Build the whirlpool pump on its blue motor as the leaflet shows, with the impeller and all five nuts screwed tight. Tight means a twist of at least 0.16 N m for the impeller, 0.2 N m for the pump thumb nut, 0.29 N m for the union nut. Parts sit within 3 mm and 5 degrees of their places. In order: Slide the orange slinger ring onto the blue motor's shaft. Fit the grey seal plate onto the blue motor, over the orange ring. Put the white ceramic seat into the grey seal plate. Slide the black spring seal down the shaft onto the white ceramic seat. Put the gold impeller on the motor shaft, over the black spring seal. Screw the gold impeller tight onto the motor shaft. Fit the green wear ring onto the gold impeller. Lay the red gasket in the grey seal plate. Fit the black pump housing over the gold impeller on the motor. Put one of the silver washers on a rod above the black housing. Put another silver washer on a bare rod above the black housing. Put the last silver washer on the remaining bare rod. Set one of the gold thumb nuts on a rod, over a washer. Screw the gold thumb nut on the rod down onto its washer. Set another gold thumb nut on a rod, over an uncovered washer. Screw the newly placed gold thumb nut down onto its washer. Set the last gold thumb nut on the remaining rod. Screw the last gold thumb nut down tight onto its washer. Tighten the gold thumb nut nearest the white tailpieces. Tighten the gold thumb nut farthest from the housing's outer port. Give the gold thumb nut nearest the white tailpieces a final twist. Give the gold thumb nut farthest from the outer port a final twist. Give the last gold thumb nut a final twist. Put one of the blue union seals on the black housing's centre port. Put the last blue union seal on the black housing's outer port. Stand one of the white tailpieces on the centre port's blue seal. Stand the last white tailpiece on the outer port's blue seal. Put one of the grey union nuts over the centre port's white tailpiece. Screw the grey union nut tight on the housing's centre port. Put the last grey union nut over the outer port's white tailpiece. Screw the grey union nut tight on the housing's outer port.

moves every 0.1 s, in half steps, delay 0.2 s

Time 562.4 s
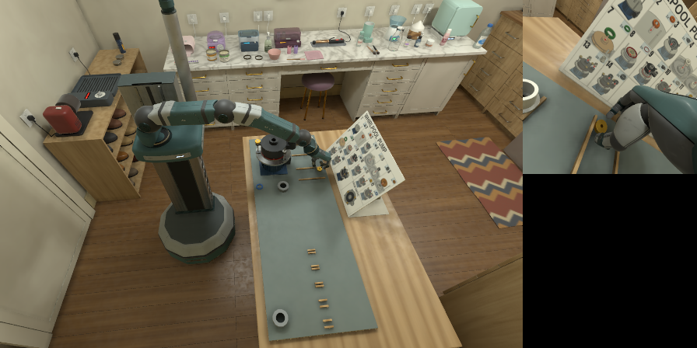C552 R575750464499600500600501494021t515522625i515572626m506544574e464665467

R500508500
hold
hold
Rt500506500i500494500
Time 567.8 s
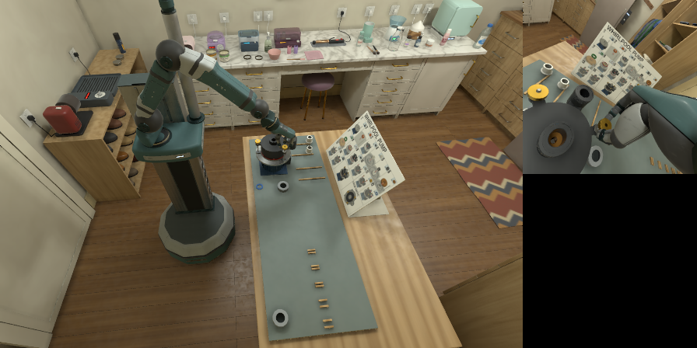C552 R528707459500600500599500488011t516529624i515563625m507545563e425607467

R499510499
R499506499
hold
hold
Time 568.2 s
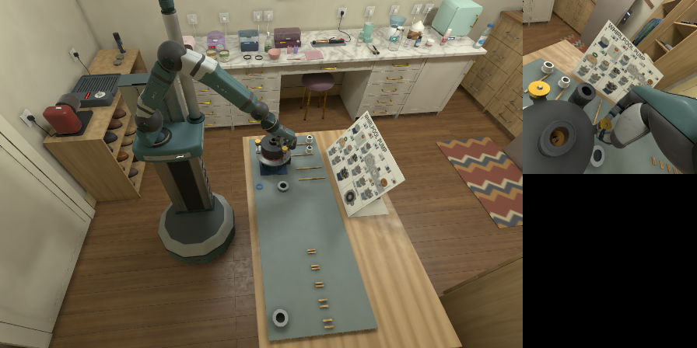C552 R528710459500600500599500488011t516529624i515564625m507545563e426608467

Rt501506498i501494498m500500501
Rt500496500i500504500m500500502
Rt498495500i501504500m500500503
Rt493497500i507502500
Rt488502500i512498500m500500502
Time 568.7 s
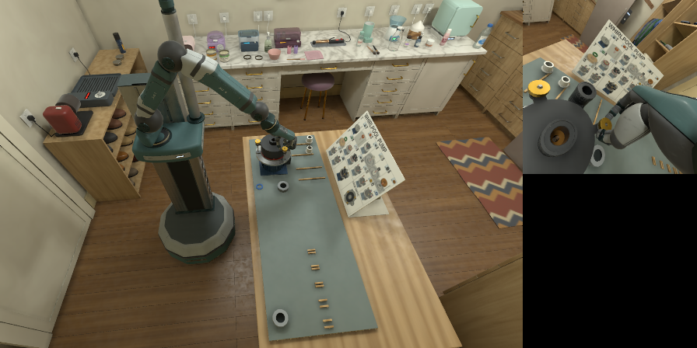C552 R528710459500600500599500488013t516528624i515566625m507545564e426608467

Rt486506500i514494500m500500502
Rt490508500i509493500
Rt498509500i502491499m500500502
Rt506512499i495489497
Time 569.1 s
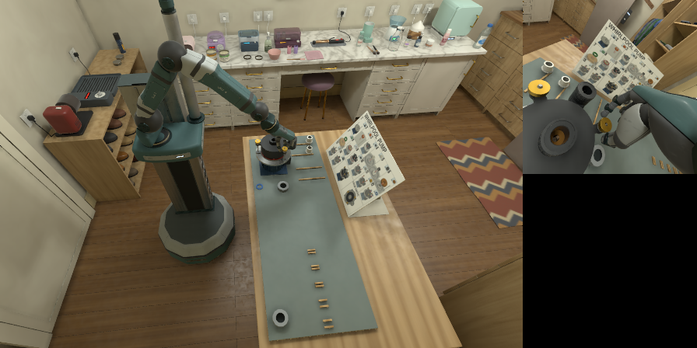C552 R528710459500600500599500488011t502529624i529564626m507545567e426608467

Rt510513498i493487496
Rt511508499i494490497
R500500500t511507499i494491497
Rt512507499m500500501
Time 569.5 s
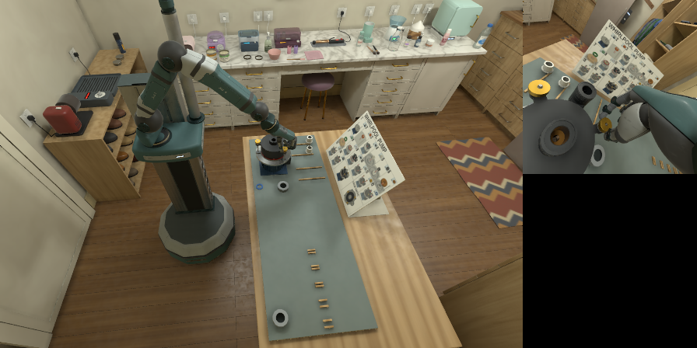C552 R528710459500600500599500488001t502536624i529558625m507545568e426608467

Rt512509498i494491496
Rt512510497i493490496
Rt512511496i493490496
Rt511512496i494488496
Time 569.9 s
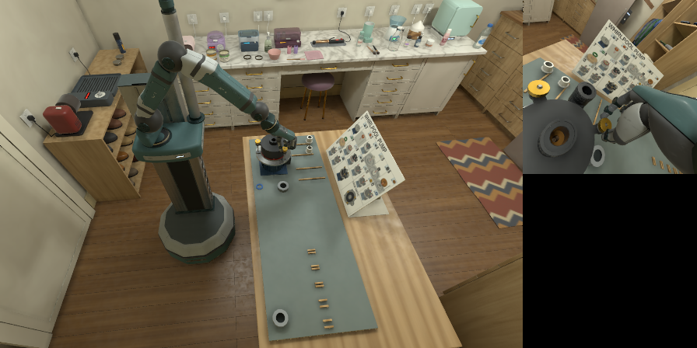C552 R528710459500600500599500488007t506532625i525561626m506545569e427608467

Rt510513496
Rt509514496i499487496
Rt503499500i498501500
Rt502496500i499504500
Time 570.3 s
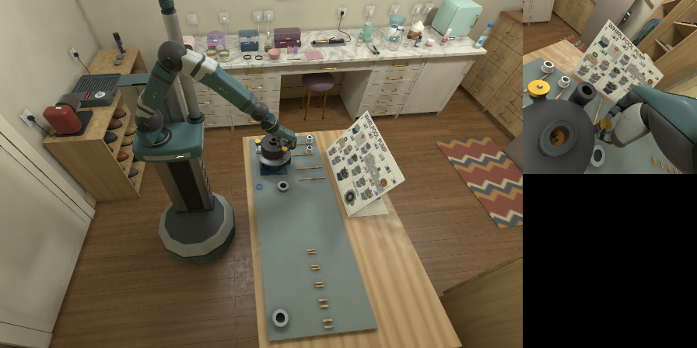C552 R528710459500600500599500488010t515529625i516564626m507545569e427608467

Rt501496499
Rt496497499i503503499
Rt489500500i510500500
Rt484505500i514496500
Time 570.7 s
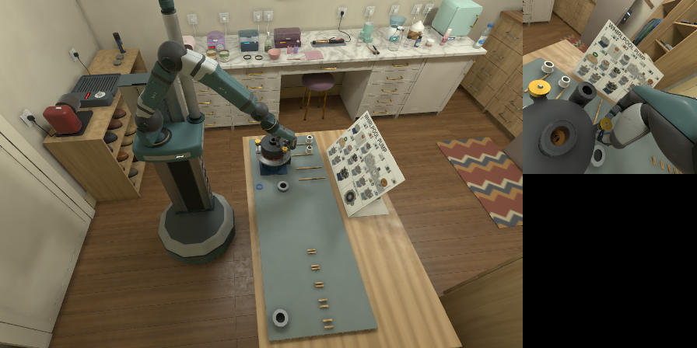C552 R528710459500600500599500488015t517526624i515567626m507545569e427608467

Rt486507500i513493500
Rt494509500i506491499
Rt503511499i498489498
Rt509513499i493487497
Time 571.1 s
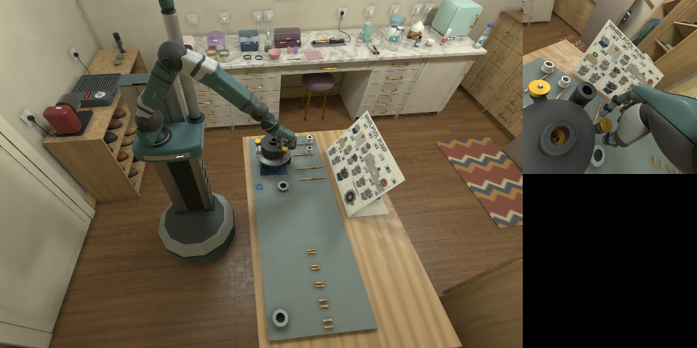C552 R528710459500600500599500488009t500530624i530563626m507545569e427608467

Rt512509499
Ri494491497
hold
Rt511509498i494491496
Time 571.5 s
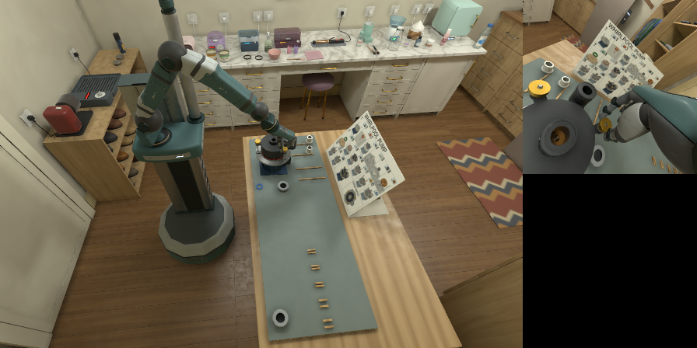C552 R528710459500600500599500488003t503534625i528558626m507545569e427608467

Rt512509497i494490496
Rt512510496i493490495
Rt512512496i493489496
Rt511513496
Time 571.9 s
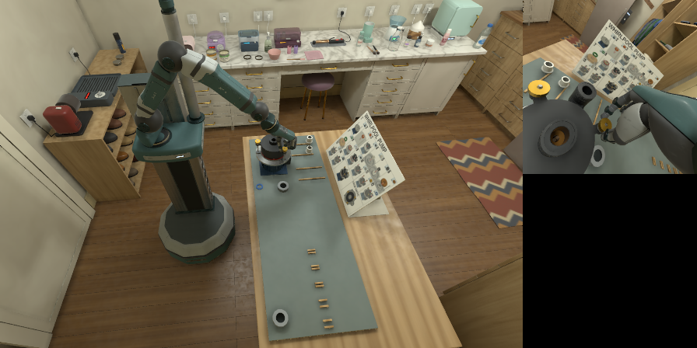C552 R528710459500600500599500488007t507531625i524562626m507545569e427608467

Rt509514496
Rt504500499i498500499
Rt502497499i498502499
Rt502496500i499504500
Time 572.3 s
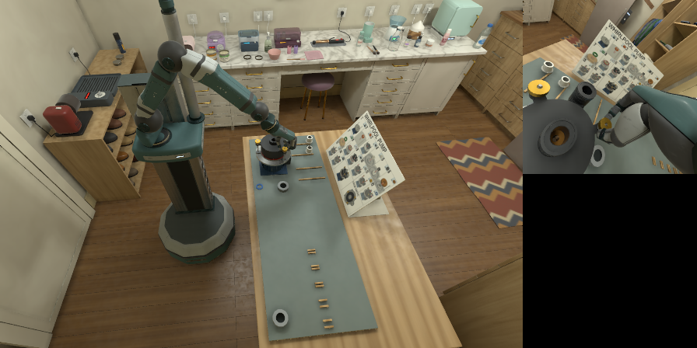C552 R528710459500600500599500488010t516529625i516564626m507545569e427608467

Rt498497500i501503500
Rt491499500i507501500
Rt485503500i513497500
Rt485507500i515494500
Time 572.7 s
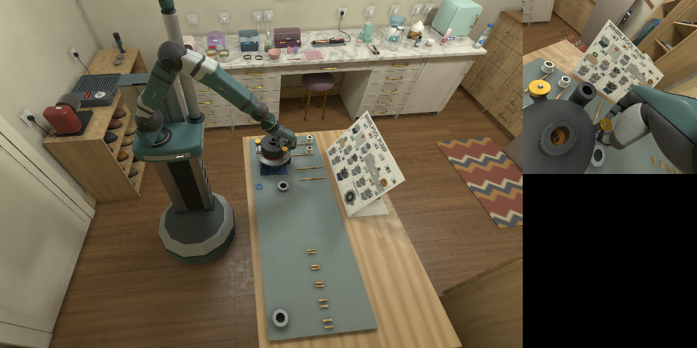C552 R528710459500600500599500488016t516526624i516568626m507545569e427608467

Rt491508500i509492500
Rt500510499i501490498
Rt507512499i494487497
Rt510513498i493487496
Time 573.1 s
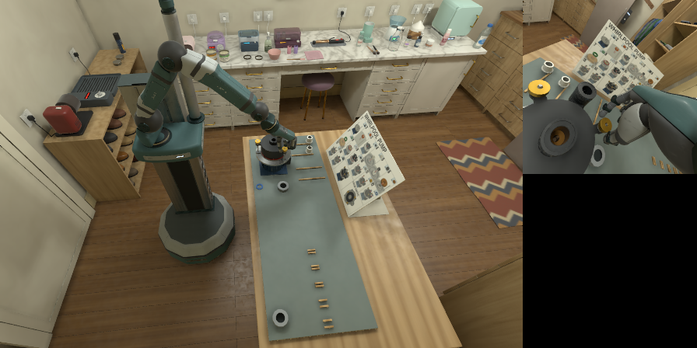C552 R528710459500600500599500488007t500532625i531561626m507545569e427608467

Rt511508499i494491497
hold
Rt512508498i494491496
Rt512509497i493491496
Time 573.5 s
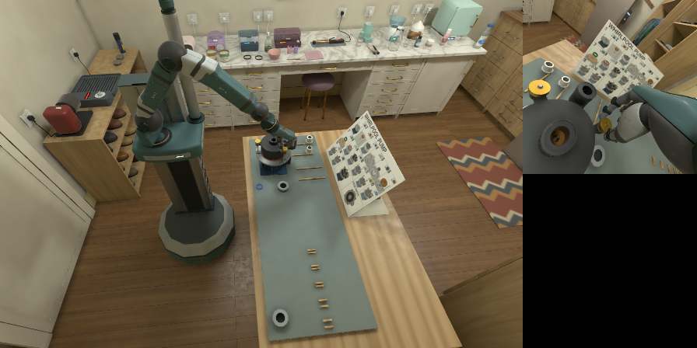C552 R528710459500600500599500488003t503534624i528559626m507545569e427608467

Rt512510497
Rt513511496i494489496
Ri495488496
Rt510513496
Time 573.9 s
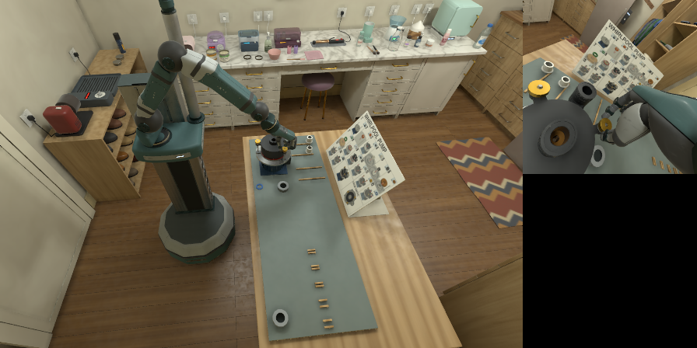C552 R528710459500600500599500488008t508531625i522562626m507545569e427608467

Rt508514496i498487496
Rt503499500i498502500
R499500501t502496500i498505500
Rt500496499
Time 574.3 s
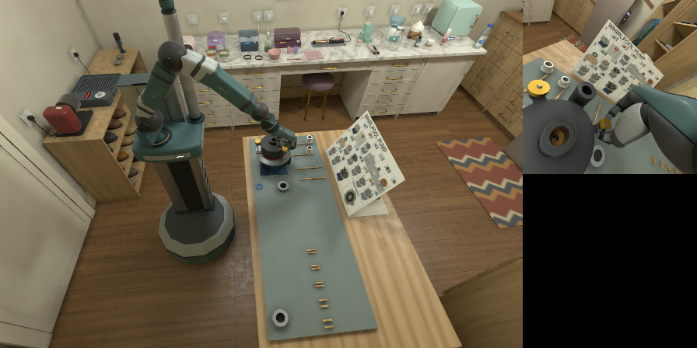C552 R528710459500600500599500488011t516529625i516564626m507545569e427608467

Rt495497499i505502499
Rt488501500i512498500
Rt484505500i515495500
Rt487508500i511493500
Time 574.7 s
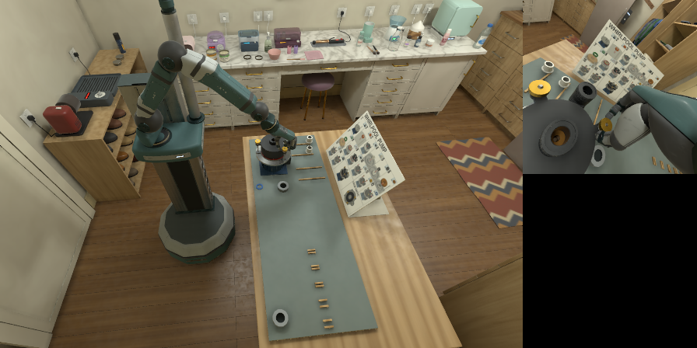C552 R528710459500600500599500488017t514525624i518568626m507545569e427608467

Rt496509500i504491499
Rt505512499i497489497
Rt510513498i493487496
Rt511509499i494491497
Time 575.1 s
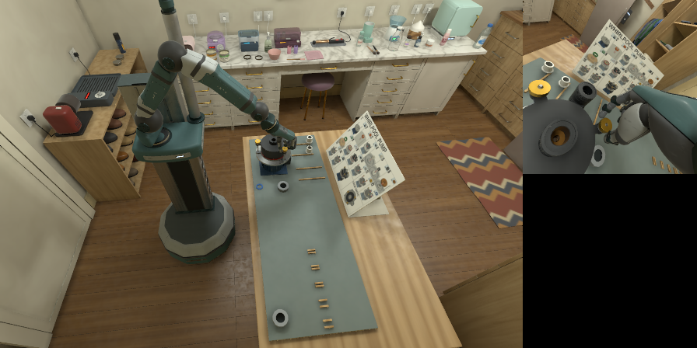C552 R528710459500600500599500488004t500533624i530559625m507545569e427608467

hold
Rt511508499i494491497
Rt512509498
Rt512509497i493491496
